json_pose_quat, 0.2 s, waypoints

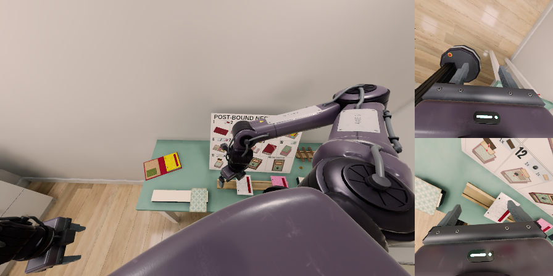R 286 -252 874, 0 1 -100, 10 -99 -1, 108. L 330 330 919, 0 0 -100, 99 -15 0, 70. Base. Head -29 52. Camera 121 -36 1484, 54 -30 -79, -48 -88 0
{"right": {"position": [0.286, -0.252, 0.874], "rotation": [0.003, -0.999, -0.052, -0.001], "gripper": 0.108}, "left": {"position": [0.330, 0.330, 0.919], "rotation": [0.001, 0.760, 0.650, 0.000], "gripper": 0.070}, "base": [0.000, 0.000, 0.000], "head": [-0.498, 0.901]}

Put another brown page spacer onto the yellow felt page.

{"right": {"position": [0.254, -0.306, 0.874], "rotation": [-0.001, -0.998, 0.061, 0.001]}, "left": {"rotation": [-0.001, 0.757, 0.653, -0.001], "gripper": 0.069}, "head": [-0.496, 0.901]}
